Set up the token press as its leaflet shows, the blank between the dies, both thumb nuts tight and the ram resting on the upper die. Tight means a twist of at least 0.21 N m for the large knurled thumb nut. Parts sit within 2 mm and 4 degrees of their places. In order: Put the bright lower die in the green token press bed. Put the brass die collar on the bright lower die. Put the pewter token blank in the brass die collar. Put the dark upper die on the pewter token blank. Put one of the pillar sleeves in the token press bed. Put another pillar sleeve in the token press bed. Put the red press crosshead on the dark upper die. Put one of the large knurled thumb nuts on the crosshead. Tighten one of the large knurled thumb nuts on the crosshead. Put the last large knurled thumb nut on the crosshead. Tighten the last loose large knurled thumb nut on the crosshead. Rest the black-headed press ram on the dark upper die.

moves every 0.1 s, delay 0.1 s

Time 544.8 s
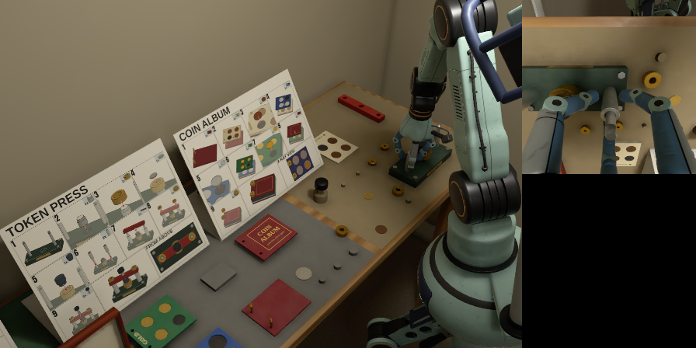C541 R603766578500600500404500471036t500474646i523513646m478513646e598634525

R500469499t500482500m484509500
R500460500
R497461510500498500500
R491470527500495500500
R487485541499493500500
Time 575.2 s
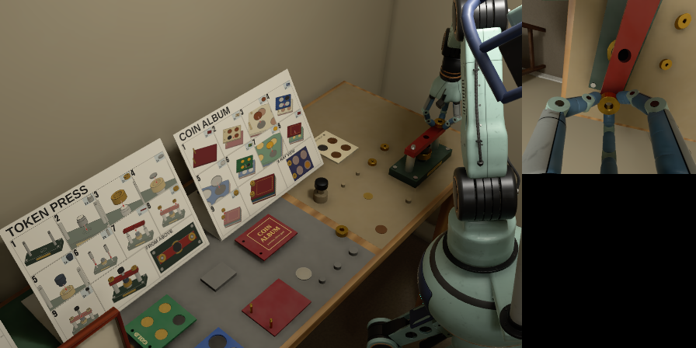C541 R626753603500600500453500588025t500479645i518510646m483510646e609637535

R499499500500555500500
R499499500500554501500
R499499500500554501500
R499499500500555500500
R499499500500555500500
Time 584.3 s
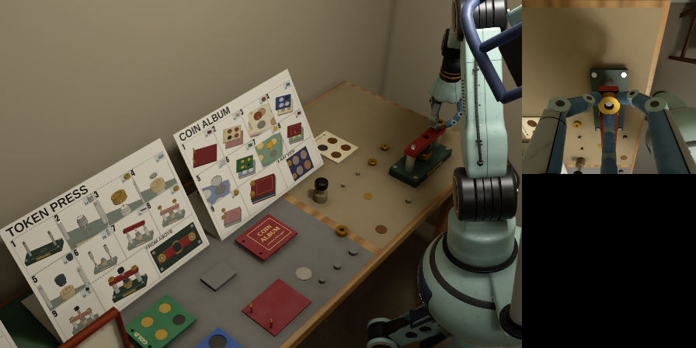C541 R626753603500600500519500402025t500480645i518510646m482510645e609637535

R500499500500511500500
Rt500514494i479489489m519488489
Rt500510496i483491492m515490492
hold
Rt500511495i483491491
hold
R500498500
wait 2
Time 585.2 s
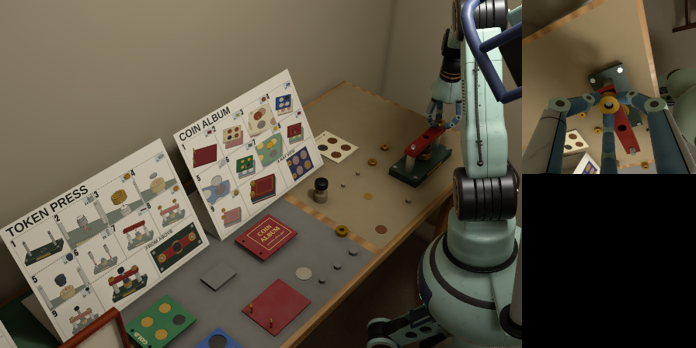C541 R626753603500600500491500400026t500479646i518510646m482509646e609637535

R500498500500498500500t500509497i487493494m512493494
R500498500500497500500t500503499i496498498m504498498
R500498500500497500500t500499500i501500500m499501500
R500498500500493500500t500497500i503501500m497502500
R500498500500475500500t500495500i504502500m496502500
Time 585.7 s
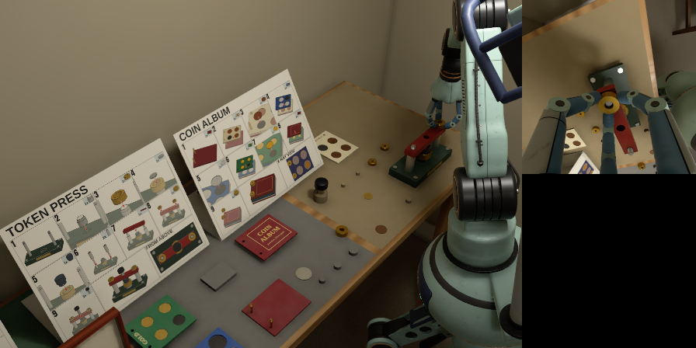C541 R626753603500600500496500400029t500477646i519511647m480510646e609637535

R500499500500455500500t500493500i507504500m494504500
R500500500500447500500t500495500
R500500500500446500500i504502500
R500500500500446500500i501501500
R500500500500446499500
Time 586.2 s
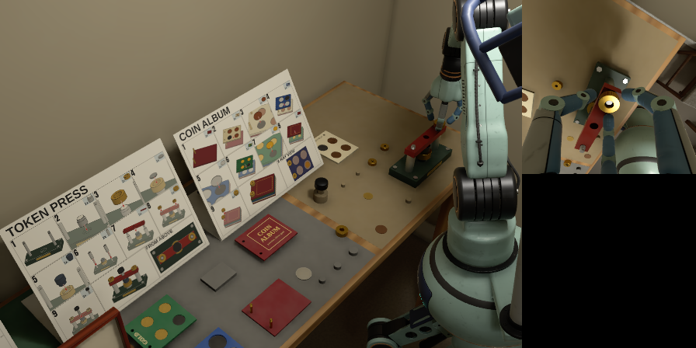C541 R626752603500600500574500433043t500471646i526515647m474514646e609637535

R500500500500445499500
R500500500500445500500
R500500500500445500500
R500501500500447500500
R500500500500446500500
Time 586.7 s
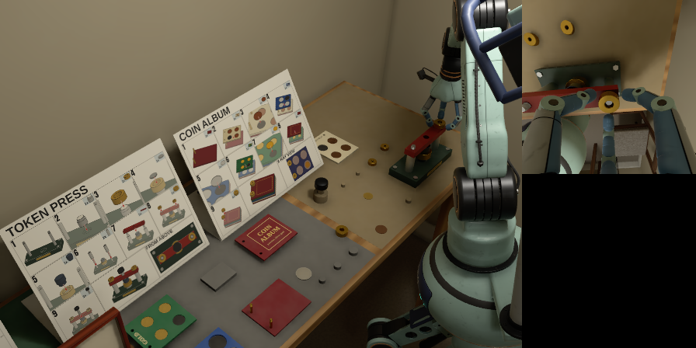C541 R626752603500600500596500530043t500471646i526515647m474514646e609637535

R500500500500445500500
R500500500500445499500
R500500500500446499500
R500500500499446500500
R500500500499446500500
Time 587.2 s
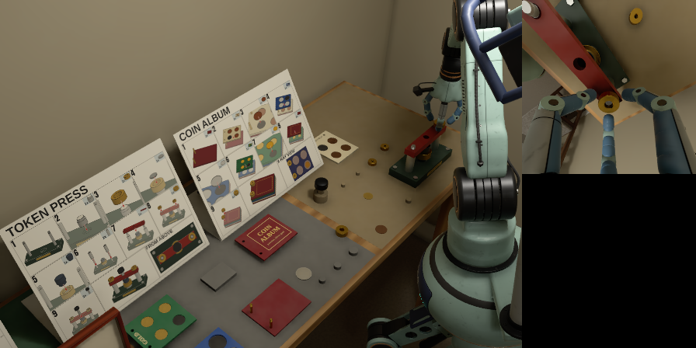C541 R626752603500600500523500597043t500471646i526515647m474514646e609637535

R500500500500445500500
R500500500500445500500
R500500500500445499500
R500500500500445499500
R500500500500446500500
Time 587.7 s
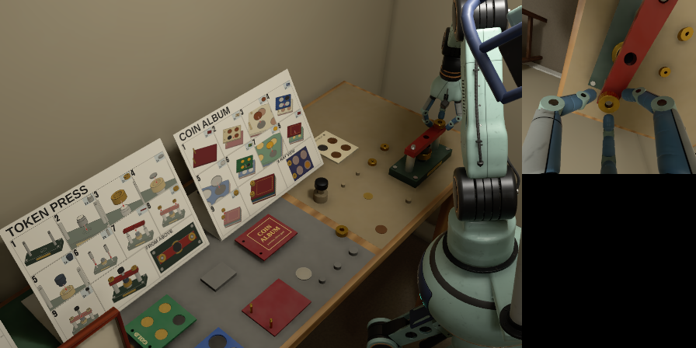C541 R626752603500600500427500568043t500471646i526515647m474514646e609637535

R500500500500446500500
R500500500500446500500
R500500500500446500500
R500500500500446500500
R500500500500445500500
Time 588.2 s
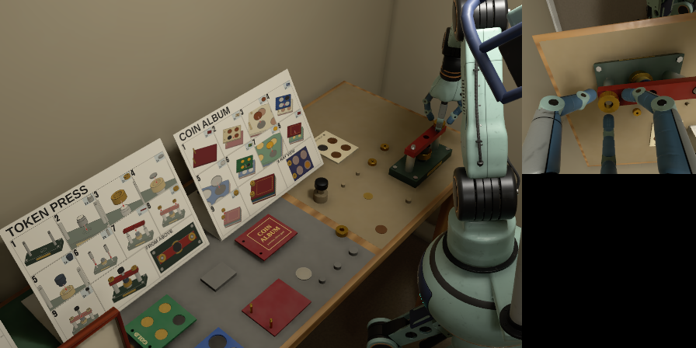C541 R626752603500600500404500472043t500471646i526515647m474514646e609637535

R500500500500446499500
R500500500501449499500
R500500500500469500500
R500500500500489500500
hold
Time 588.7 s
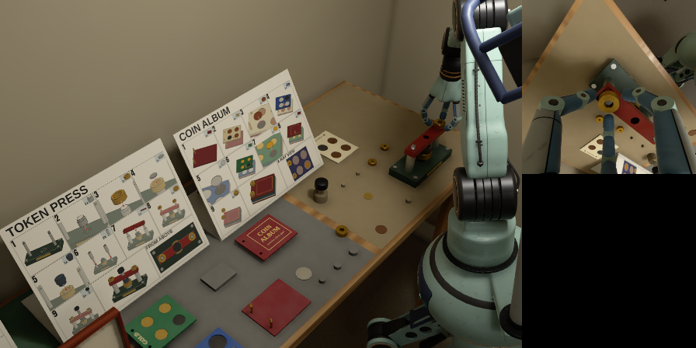C541 R626752603500600500453500412043t500471646i526515647m474514646e609637535

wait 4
R500501500
hold
hold
hold
R501500499500502500500t500509500i496498500m509496500
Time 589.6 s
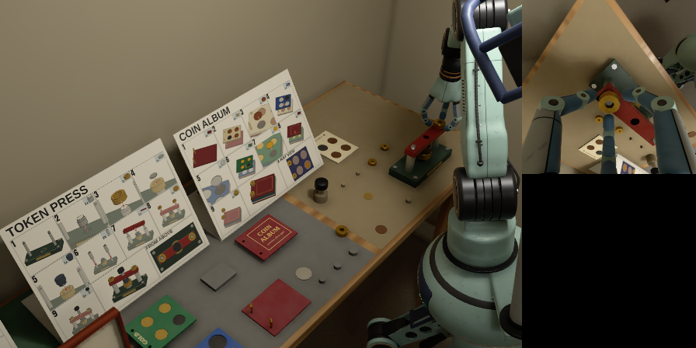C541 R626752603500600500454500411043t500471646i526515647m474514646e609637535

R501500499500503500500
R500500500500503500500t500504500i496498500m505498500
R500500500500503500500t500501500i496497500m504498500
R500500500500504500500t500499500i496497500m499500500
R500500500500507500500i496497500
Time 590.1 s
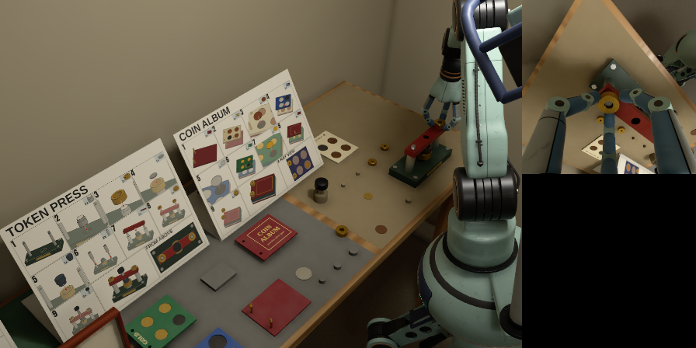C541 R626752603500600500450500414032t500477646i522513647m480512646e609637535

R500500500500525500500t500505498i494497497m507496497
R500500500500544501500t500510496i490495494m512493494
R500500500500553501500t500510496i489494494m513492494
R500500500500554500500t500511495i486493493m514490492
R500499500500554500500t500513495i484492492m516489491
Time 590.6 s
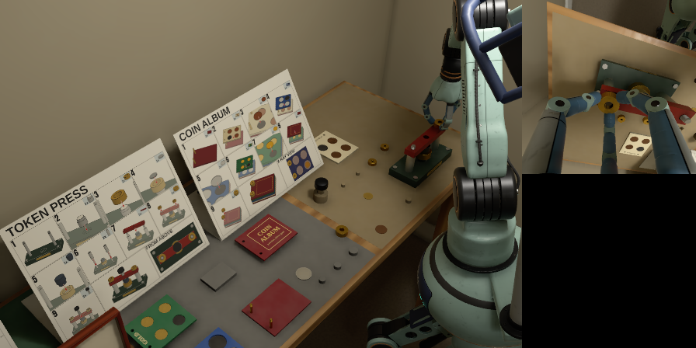C541 R626753603500600500411500455027t500479646i519510645m482512646e609637535

R500499500500554500500t500515493i482491490m519488489
R500500500500554501500t500516493i480490489m521486488
R500499500500555501500t500518491i477488486m523485485
R500499500500555500500m523485486
R500500500500554500500
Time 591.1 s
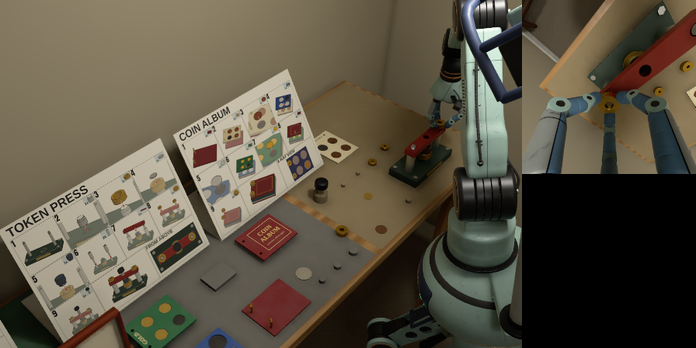C541 R626753603500600500416500554025t500480646i518510645m482511646e609637535

R500499500500554501500i477489487
R501499500500554501500
R501499500500555500500
R500499500500555500500
R500499500500554501500
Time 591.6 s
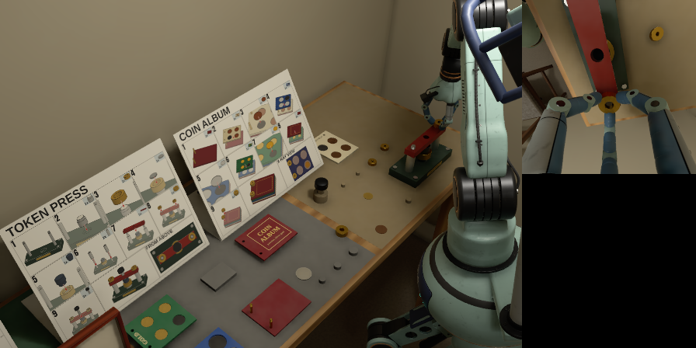C541 R626753603500600500504500600025t500480645i518510645m483511646e609637535

R501499500500554501500
R501499500500555500500
R500499500500554500500
R500499500501555500500
R501499500501554500500
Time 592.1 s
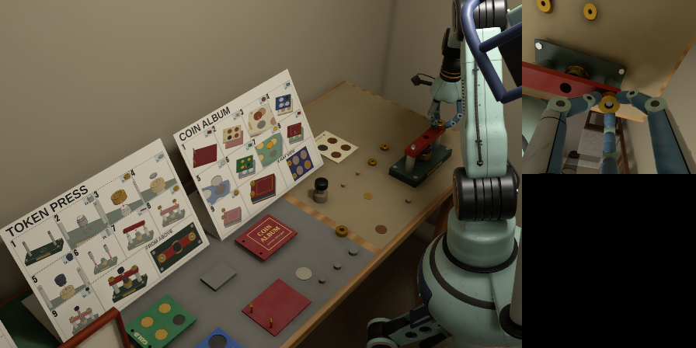C541 R626753603500600499588500547025t500480645i518509645m483511646e609637536

R500499499500553500500
R500500499500554500500
R500499500500555500500
R500499500500554500500
R501500499500555500500
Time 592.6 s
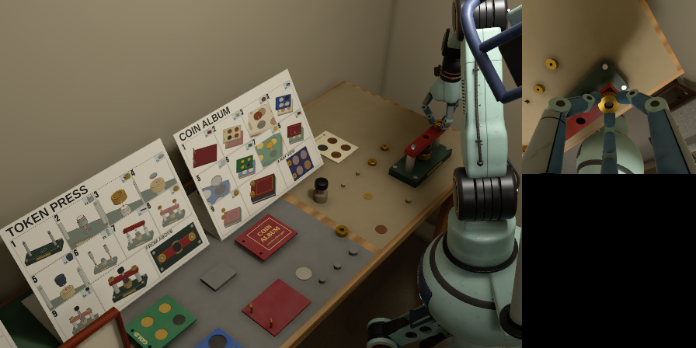C541 R626753603500600500586500449025t500479645i518509645m483511646e609637535

R500499499500555500500
R500499500500553500500
R500499500500550500500
R500499499500532500500
Ri477490487m522484485
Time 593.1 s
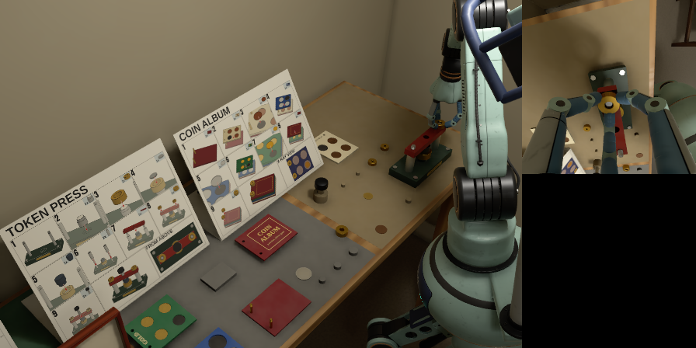C541 R626753603500600500502500400025t500479645i518509645m483511646e609637536

R500499500500502500500
hold
hold
hold
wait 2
R500498500
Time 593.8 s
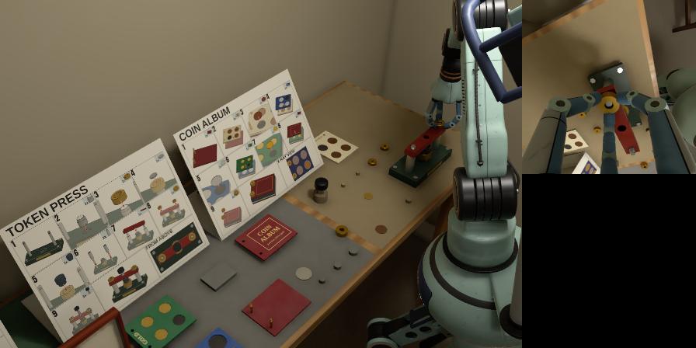C541 R626753603500600500492500400025t500479645i518510645m482511646e609637536

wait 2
R500498500500498500500t500509496i488494495m512492494
R500498500500497500500t500499500i499500500m501500500
R500498500500497500500t500498500i502501500m498501500
R500498499500493500500t500496500i504502500m497502500
R500499500500475500500t500494500i506503500m494503500
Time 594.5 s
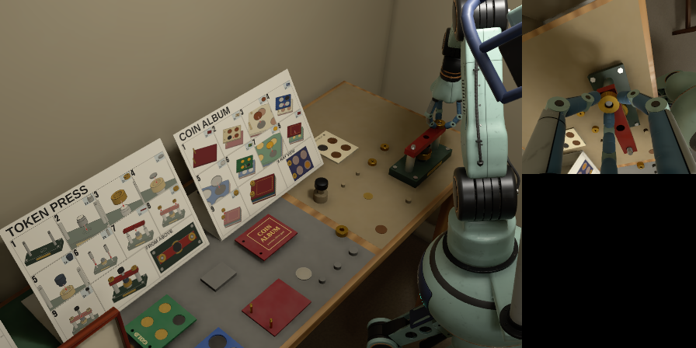C541 R626753603500600500497500400030t500477646i519511646m480512646e609637535

R500500500500456500500t500493500i506503500m494503500
R500500500500447500500
R500500500500446500500
R500500500500446500500
R500500500500445500500t500500501i501501501
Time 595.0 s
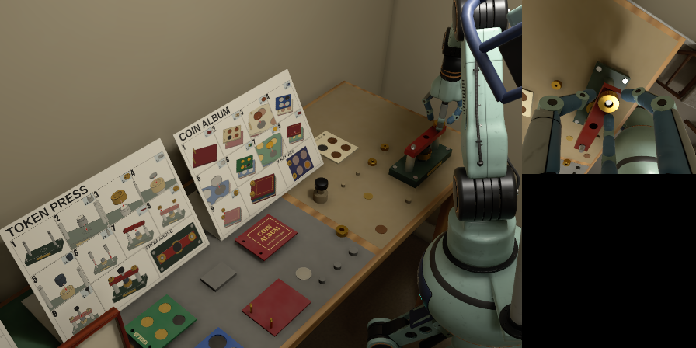C541 R626752603500600500575500434043t500470646i525514646m474515646e609637535

R500500500501447500500
R500500500501447500500
R500500500500446500500
R500500500500446499500
R500500500500445499500
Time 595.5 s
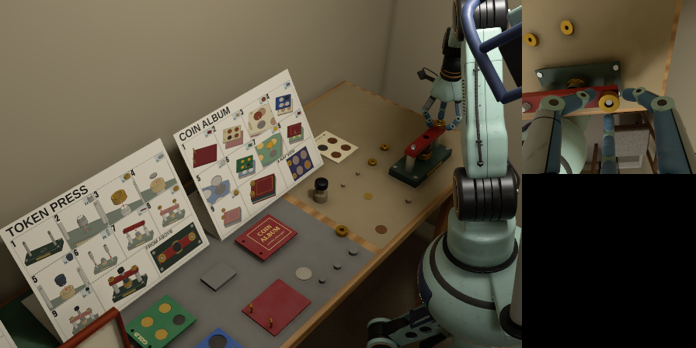C541 R626752603500600500595500531044t500470647i526515647m474515646e609637535

R500500499499446500500
R500500500499446500500
R500500500500446500500
R500500500500446500500
R500500500500446500500
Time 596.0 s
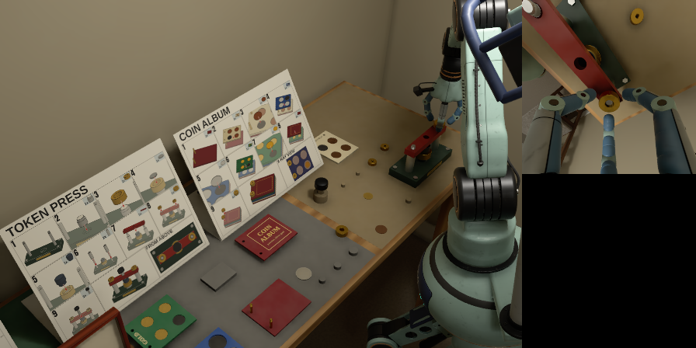C541 R626752603500600500522500598044t500470647i526515647m474515646e609637535

R500501500500446500500
R500500500500446500500
R500500500500446499500
R500500500500445499500
R500500500500446500500
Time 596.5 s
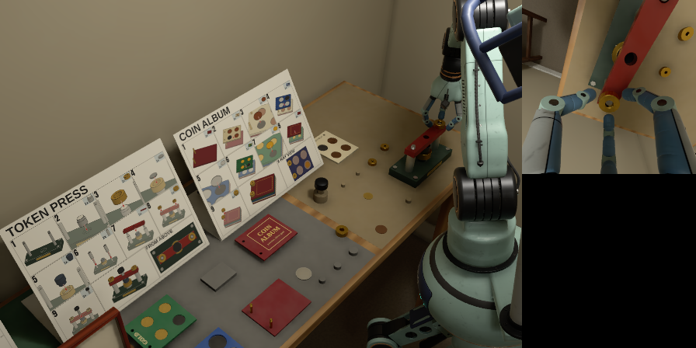C541 R626752603500600500427500568044t500470647i526515647m474515646e609637535

R500500500500446500500
R500500500500446500500
R500500500500446500500
R500500500500446499500
R500500500500445499500
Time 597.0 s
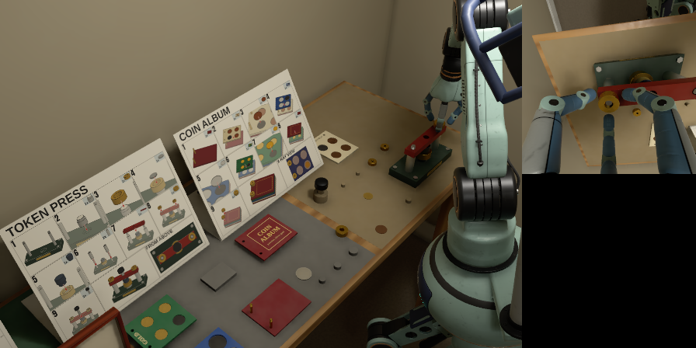C541 R626752603500600500404500472044t500470647i526515647m474515646e609637535

R500500500500445500500
R500500500500450500500
R500500500500469500500
R500500500500489500500
hold
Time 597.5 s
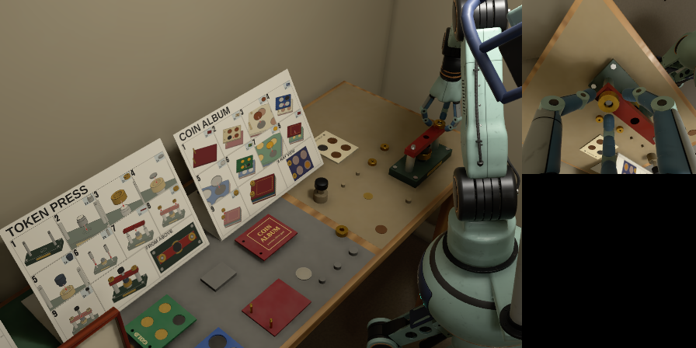C541 R626752603500600500453500412044t500470647i526515647m474515646e609637535

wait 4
R500501500
hold
hold
hold
R500500500500502500500t500506500i495497500m509495501
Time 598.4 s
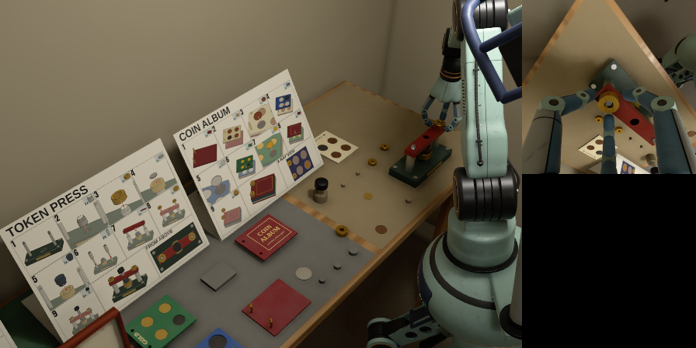C541 R626753603500600500454500411044t500470647i526515647m474515646e609637535

R500500500500503500500
R500500500500503500500t500506500i495497500m504498500
R500500500500503500500t500506500i495497500m504498500
R500500500500503500500t500501500i499499500m503498499
R500500500500507500500t500506498i492496497m510494496
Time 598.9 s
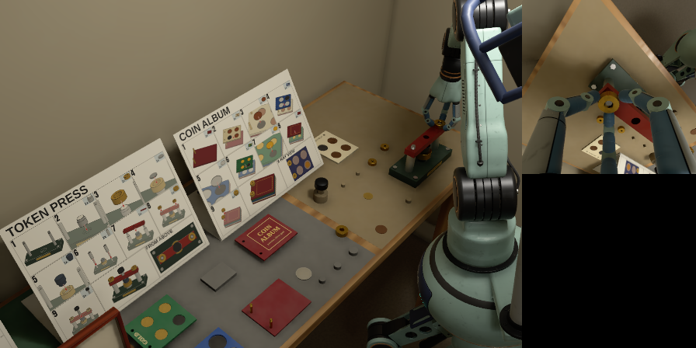C541 R626753603500600500450500414031t500477647i521512647m480511647e609637535

R500500500500524500500t500510495i487493493m516491492
R501500500500542500500t500507497i491495496m511493495
R501500500500551500500t500508496i491495495m512492494
R500499500500552500500t500509496i489494495m513490493
R500499500500552500500t500511495i487493493m516489491
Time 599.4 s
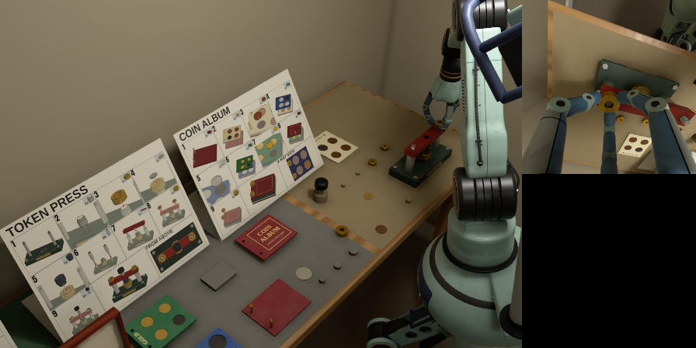C541 R626753603500600500412500453026t500479646i519511646m482511647e609637535

R501499500500552500500t500513494i484491491m519487489
R501499500500552500500t500515493i481490490m521486487
R501499499500552500500t500516492i480489489m522485486
R500499499500552501500
R500499499500552501500
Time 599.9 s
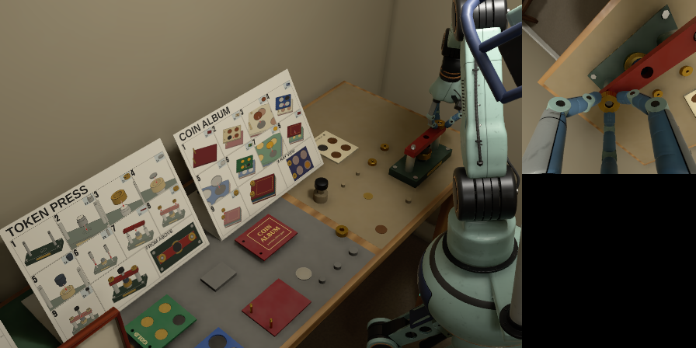C541 R626753603500600500412500548025t500479646i518510646m483511647e609637535

R500499499500551500500
R500499500500551500500
R500499500500552500500
R500499500500552500500
R500499500500552501500t500516492i480489488m522484485
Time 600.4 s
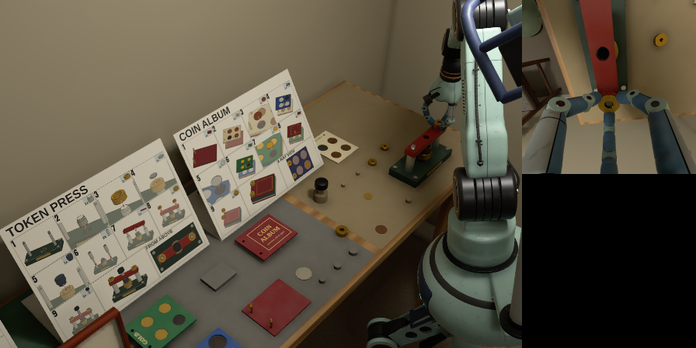C541 R626753603500600500493500600025t500479646i518510646m483510647e609637536

R500499500500552501500
R500499500500552500500
R500499500500550500500t500514494i482491491m519486488
R499499500501539500500t500513495i483493492m517486490
R499499500501529500500t500516493i479493490m518483488
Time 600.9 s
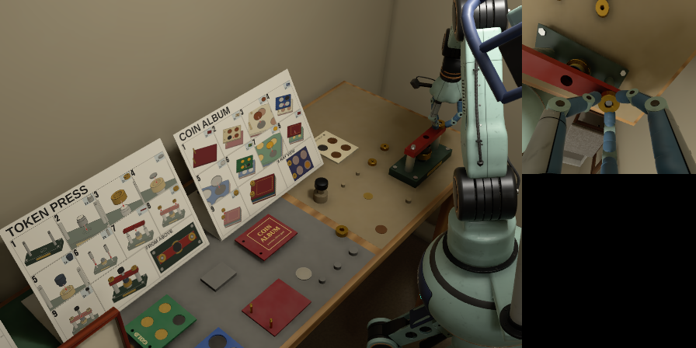C541 R626753603500600500578500562025t500479646i520508646m484511646e609637536

R499499501500519500500t500518492i476493488m519480486
R500499500500514500500m518478485
R500499500500512500500t500516492i477497489m517477486
R500499500500512500500t500515493i478500490m515476487
R500499500500512500500t500514494i478501491m513475488
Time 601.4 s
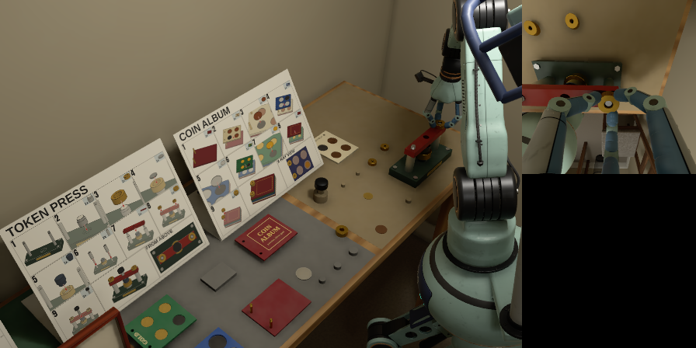C541 R626753603500600500596500530025t500479646i520505645m486515646e609637536

R500499499500512500500i479502492m512475488
R499499499500512500500i481500492m511474488
R499500500500512500500t501514493m511475488
R500500500500512500500i480500492m513480489
R500500500500512500500t501513494i480501492
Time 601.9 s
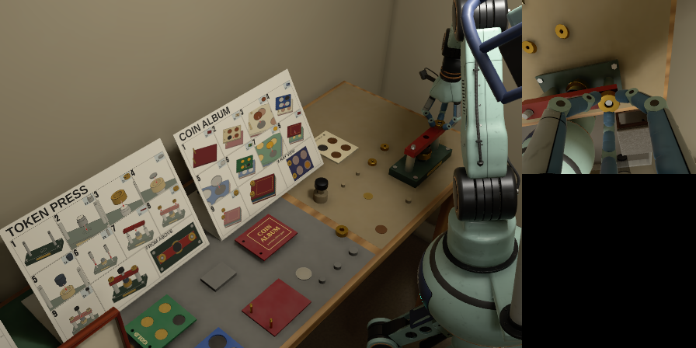C541 R626753603500600500600500509025t500479646i520508646m483510646e609637536

R499500501500512500500t501514493i479500491m513480488
R499500501500513500500t501515493i477500490m515479487
R500500501501513500500t501516493m515478487
R500500501501513501500i476499489m516477486
R500500501500513501500i475499489
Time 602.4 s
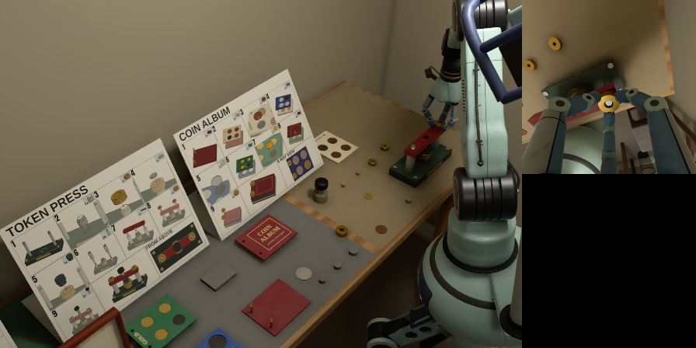C541 R626753603501600500599499487026t500478646i520508646m483510646e609637535

R500500501500513500500
R500500500500513500500t501517492i476501489m516476485
R499500499500513500500t501516492i477503490m517475485
R499500499500512500500
R501499499500512500500t501513494m520484487
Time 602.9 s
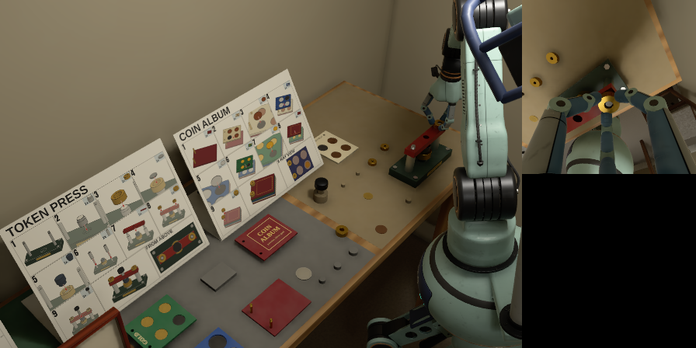C541 R626753603500600500594500466025t500480645i519507645m479506646e609637536

R502499499500513500500t501512495i475502490m522495490
R503500497500512500500t501509496i477500490m515509498
R503500496500507500500t501507497i481499492m505515504
Rt501504498i483499493m504517505
R504501496499501500500t501502499i486499494m502520506
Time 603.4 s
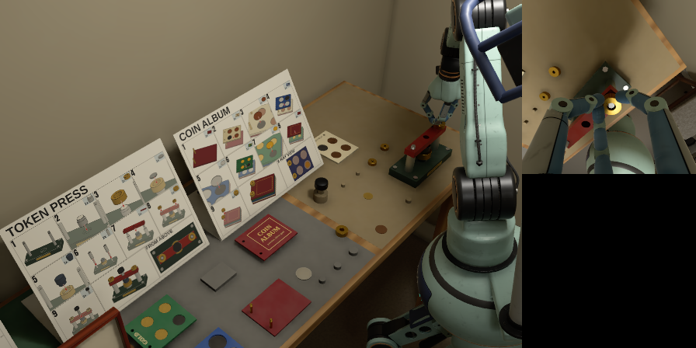C541 R625753604500600501586501449019t500484644i519509646m489489638e609637535

R504501495t501500500i488499495m501522507
Rt501500500i492499496m499514505
R504500495i497500499m500504502
Rt500500499i500501500m499501500
Rt500498499i502503500m497502500
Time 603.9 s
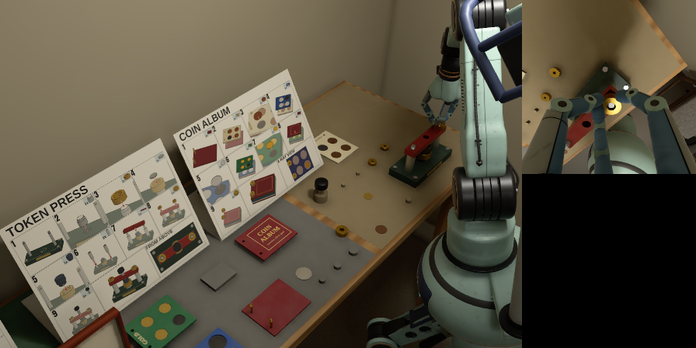C541 R625752604499600500585501448021t500482645i520508646m488489639e609637535

Rt500497499i504503500m496504501
Rt500492500i506506500m488517505
R501500499t500491502i504505501m484522508
Rt500492502i502503501m485529508
R500494499500499500500i502502501m487524505
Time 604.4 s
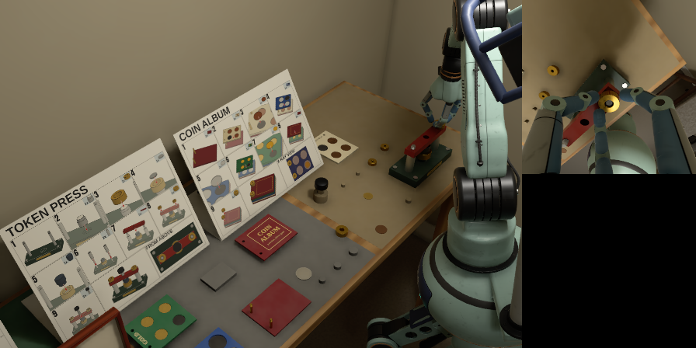C541 R626752603500600500585500448035t500473645i525513646m478499642e609637535

R498482498500497500500m498510502
R491476491500493500500i502501500m502501500
R481479480500487500500m505496500
R474487472500482499500
R470496468500481500500
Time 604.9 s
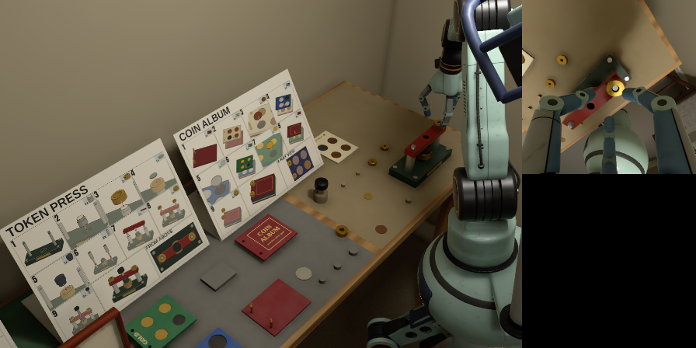C541 R622744598500600500590500457048t500469646i527515647m471517647e606633527

R469503467499481500500
R469506468499481500500
R470507468499481501500
R470507468499481501500
R470507468500482500500
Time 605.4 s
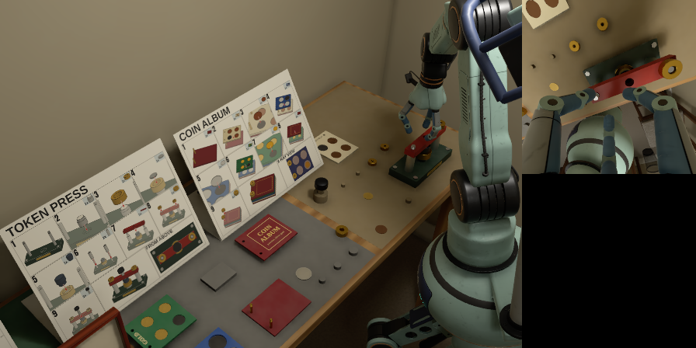C541 R605745580500600500600500493047t500469646i528515647m473516647e601629511

R470508468500482500500
R470508468499481501500
R469507468499481501500
R470507468500482501500
R470507468499482501500
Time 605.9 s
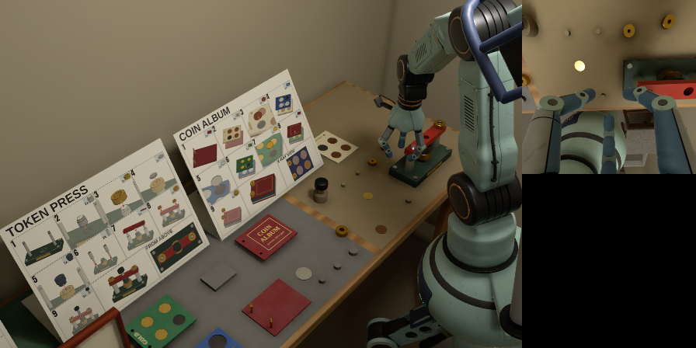C541 R589749562501600500596499529047t500469646i528515647m473516647e599627499

R469507468499481501500
R469507468499481501500
R470507468499482501500
R470508468499482501500
R469508468499481501500
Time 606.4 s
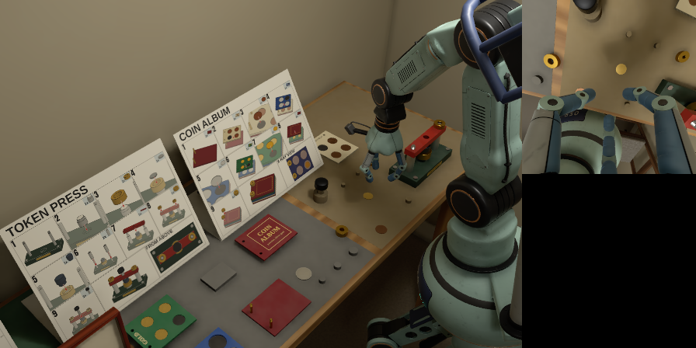C541 R572753545501600500580499561047t500469646i528515647m473516647e600626493

R469508468499481501500
R469511468499481501500
R471514469499482501500
R474517474499483501500
R479521479499484501500
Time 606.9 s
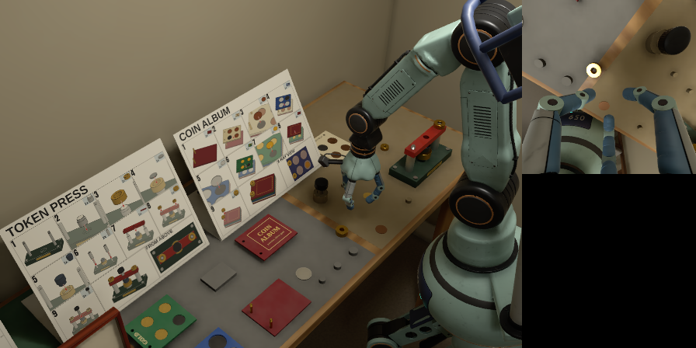C541 R556759527501600501553499585047t500469646i528515647m473516647e597627494

R486521487499489501500
R493518494500494501500
R497512498
hold
R500501500499500500500
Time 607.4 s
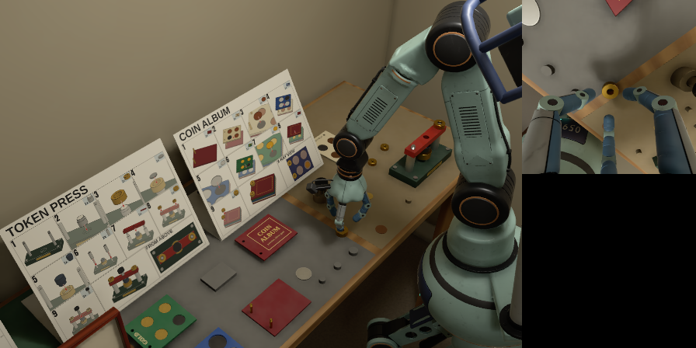C541 R549768520500600501537499593047t500469646i528515647m473516647e587630498

hold
R500500500
hold
hold
R500508501
R500515502
